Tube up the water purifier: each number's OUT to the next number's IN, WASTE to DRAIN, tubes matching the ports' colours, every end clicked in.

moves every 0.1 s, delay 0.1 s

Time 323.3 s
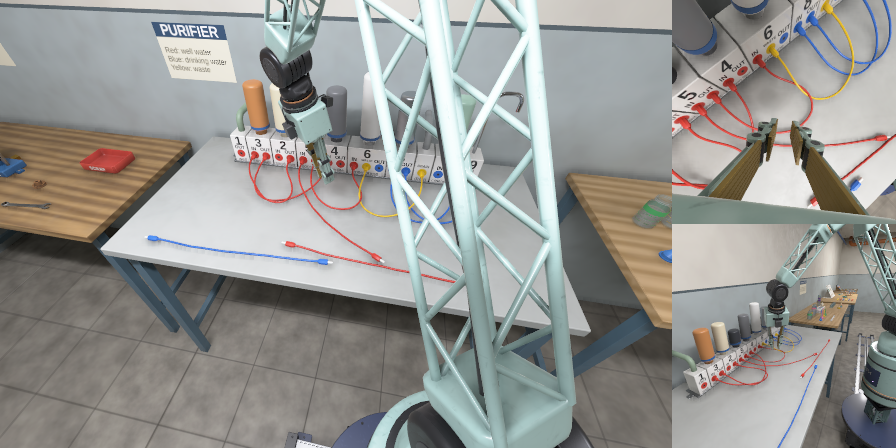C545 R497633433523597513540502409027e509468346 E476545

R528501456497528499500
R528501457497528499500
R529500456498528499500
R529500456498528500500
R529500456497528500500
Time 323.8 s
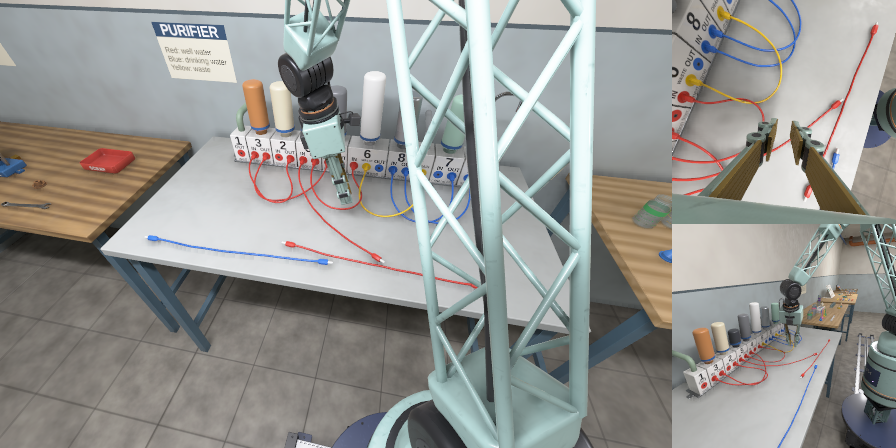C545 R512633409525597500490502401027e516461338 E476545

R529501457497528500500
R528504457498528499500
R528507457498527499500
R525515463498524499500
R521522469498520500500
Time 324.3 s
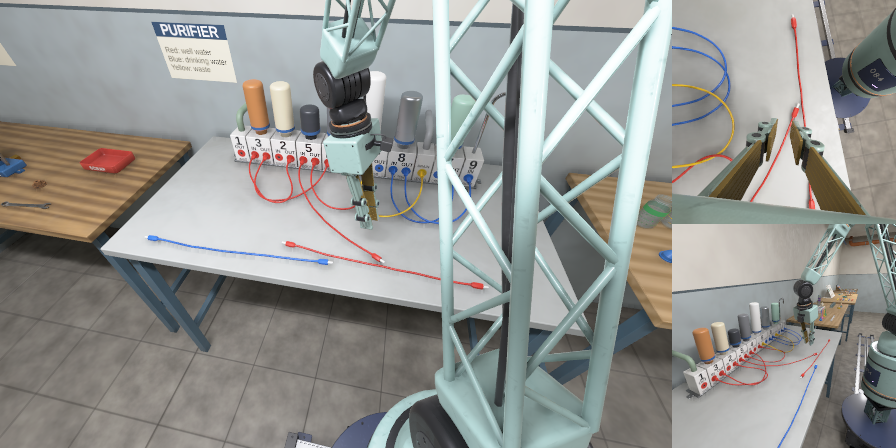C545 R526636387521597487444501417027e525457333 E476545

R512524482498512500500
R505519493
R500511500
R500504500499500499500
hold
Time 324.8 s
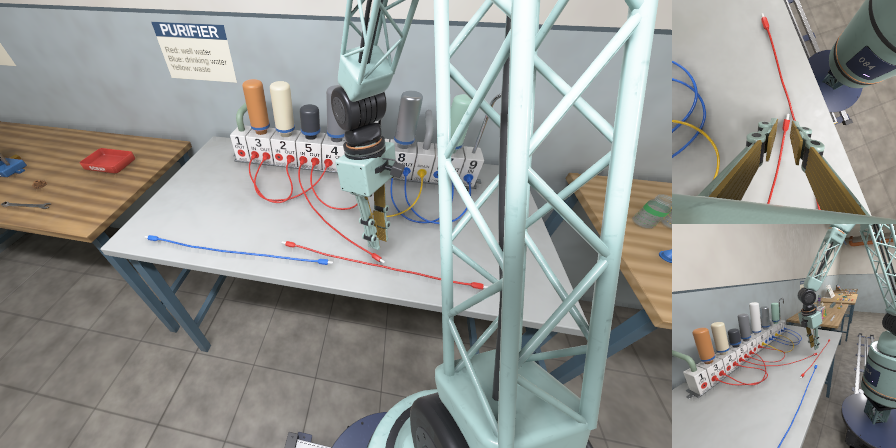C545 R529645382519597483435500424027e526460339 E476545

hold
R500510500500501500500
R500520500500502500500
R500527501500503500500
R500525499500503500500
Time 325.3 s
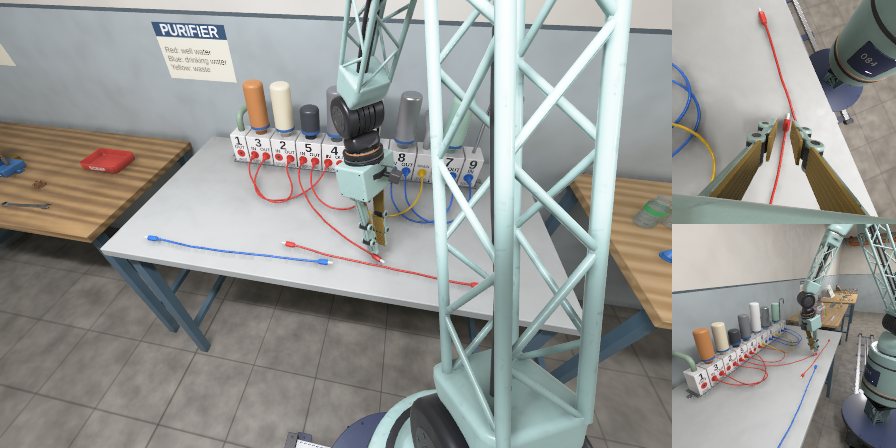C545 R529652382519596482433500426027e525465346 E476545

R499520500
R499513499
R500506499
hold
hold
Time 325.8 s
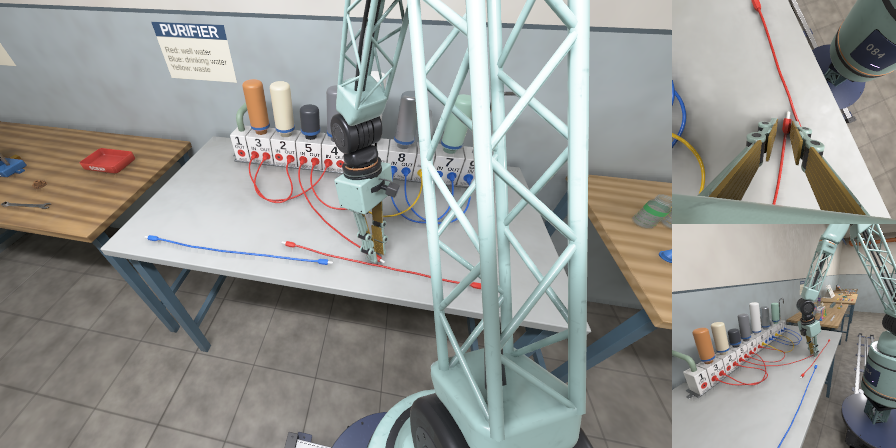C545 R529658382519597482432500427027e523468351 E476545

R500501500500501500473
hold
R500501501500500500500
hold
R500500500
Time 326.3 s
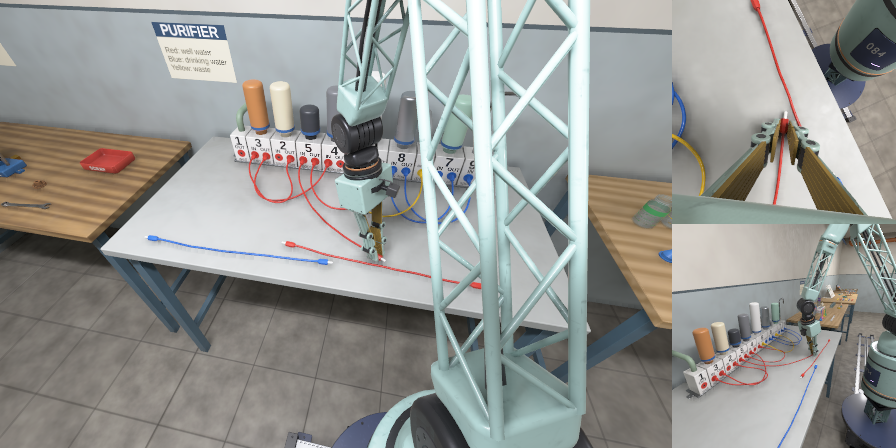C545 R529658382519597482432500427015e523468351 E476545

hold
hold
hold
R500489500
R500476501
R499462503500498500500
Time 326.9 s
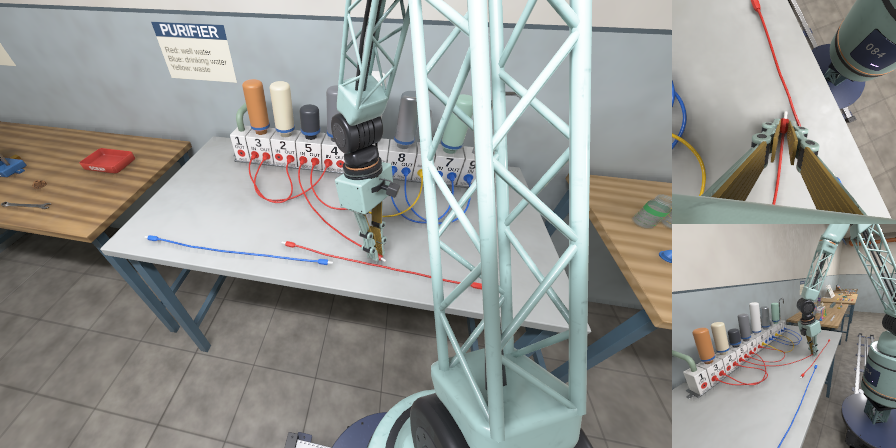C545 R529655382519597482432500427015e525465346 E476545

R497457508500494500500
R493459518499486500500
R490469529499478499500
R487482536499473499500
R486492538500472499500
